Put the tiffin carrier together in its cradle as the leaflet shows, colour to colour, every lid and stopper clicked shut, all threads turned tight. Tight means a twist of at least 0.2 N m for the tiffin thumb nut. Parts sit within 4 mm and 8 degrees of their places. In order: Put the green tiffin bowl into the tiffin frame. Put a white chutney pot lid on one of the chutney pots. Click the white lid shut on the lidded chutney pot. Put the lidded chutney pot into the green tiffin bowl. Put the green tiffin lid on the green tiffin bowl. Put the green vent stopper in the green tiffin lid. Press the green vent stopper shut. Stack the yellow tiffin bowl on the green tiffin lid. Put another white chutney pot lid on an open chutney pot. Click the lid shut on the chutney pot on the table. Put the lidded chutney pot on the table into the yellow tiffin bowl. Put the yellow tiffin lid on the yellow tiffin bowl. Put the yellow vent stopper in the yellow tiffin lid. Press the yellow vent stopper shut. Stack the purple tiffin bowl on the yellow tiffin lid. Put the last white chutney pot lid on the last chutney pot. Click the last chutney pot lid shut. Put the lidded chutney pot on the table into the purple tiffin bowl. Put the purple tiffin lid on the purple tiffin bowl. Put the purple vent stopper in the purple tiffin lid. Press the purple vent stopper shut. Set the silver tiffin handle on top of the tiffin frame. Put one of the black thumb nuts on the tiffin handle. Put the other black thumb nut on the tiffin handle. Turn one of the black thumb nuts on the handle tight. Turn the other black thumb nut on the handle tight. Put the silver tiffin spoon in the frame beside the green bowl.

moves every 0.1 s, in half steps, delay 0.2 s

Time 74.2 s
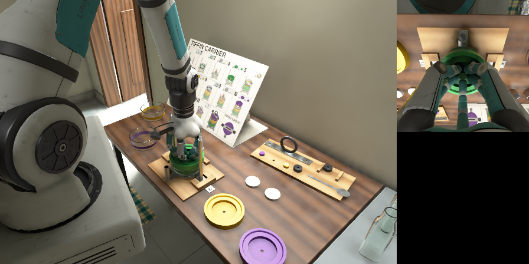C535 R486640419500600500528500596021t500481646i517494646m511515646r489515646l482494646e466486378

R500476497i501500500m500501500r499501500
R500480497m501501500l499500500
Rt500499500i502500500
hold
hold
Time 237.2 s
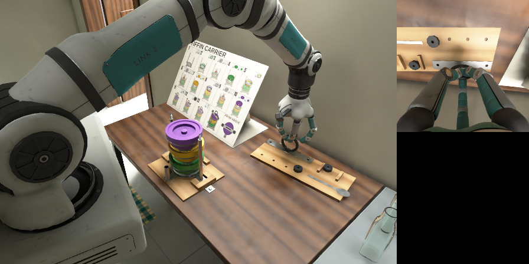C535 R570635434500600499516501599025t500490648i511498648m522531647r492510648l463488647e503518377

R450430488
R425434485500502500500
R411444482500504500500
R404452481499504502500
R401456479499504502500
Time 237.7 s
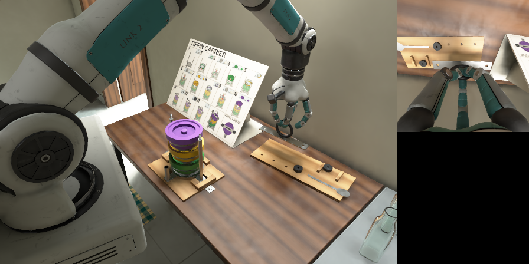C535 R556617431501600500518500598025t500490648i511498648m522531647r492510648l463488647e492499373

R400456480499506502500
R400456480500506503500
R403456480502504501500
R403456480500504500500
R400456480499506502500
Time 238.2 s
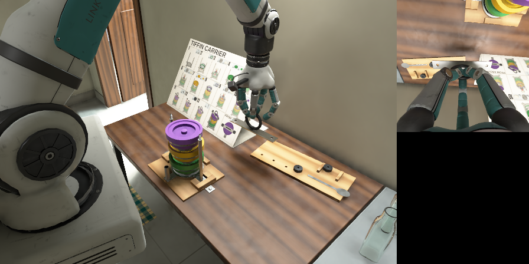C535 R529605426500600500522500597025t500490648i511498648m522531647r492510648l463488647e475481365

R400458480
R401458479499504502500
R401458479499504502500
R407462481502504501500
R416470483502504501500
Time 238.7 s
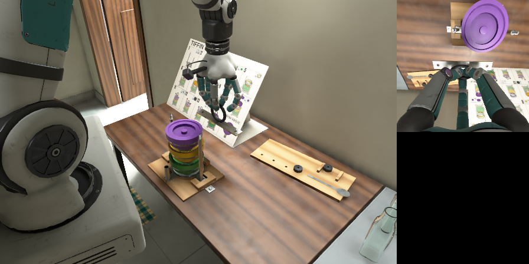C535 R502594421500600499527501596025t500490648i511498648m522531647r492510648l463488647e458470353

R433482487
R454496490
R474504494
R490502497
R497498497
